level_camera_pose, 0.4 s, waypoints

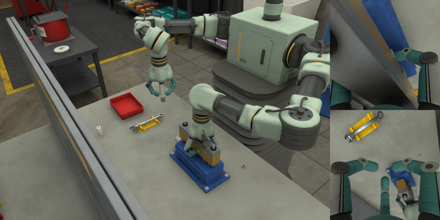R -50 588 863, 0 100 0, 90 0 -44, 29, tips 0 -23 132, 20 11 133, -20 11 133. L 77 698 663, -3 100 -2, -83 -4 -55, 29, tips 0 22 134, 19 -12 133, -19 -12 133. Base. Camera 777, -4 60 80, 100 7 0
R487647466500600500590500456029t500500500i500500500m500500500 L519675416497600498417496445029t500500500i500500500m500500500 B500500500

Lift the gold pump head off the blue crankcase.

Rm500499500 L519672416497600498417496445015t500499498i498502498m502502498
